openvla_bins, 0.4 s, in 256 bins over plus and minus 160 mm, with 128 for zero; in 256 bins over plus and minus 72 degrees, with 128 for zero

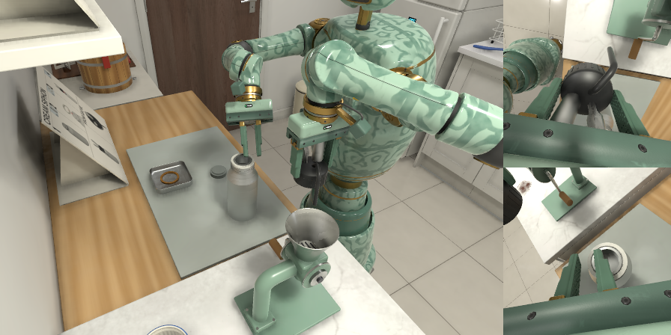R 2 -38 803, 7 99 -9, -100 7 3, 20. L 123 -4 682, -2 77 63, -90 26 -35, 68. Base. Camera 694, 3 -78 -63

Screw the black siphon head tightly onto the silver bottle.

128 125 126 128 128 128 46 128 128 128 128 128 128 135 128 128 128
